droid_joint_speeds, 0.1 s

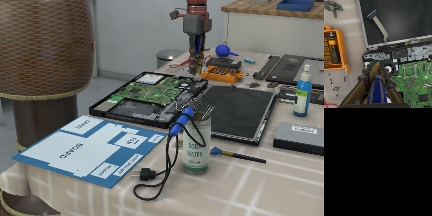R joints 19 31 38 86 0 24 12, 553 -178 68, 0 0 -100, -51 -86 0, 11. Torso joints 265. Base. Camera 416 -1443 457, 2 92 -39, 100 -2 1

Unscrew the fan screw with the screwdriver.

[0.01, 0.01, -0.02, -0.02, -0.02, 0.09, 1.92, 0.99, 0.000, 0.000, 0.000, 0.00]
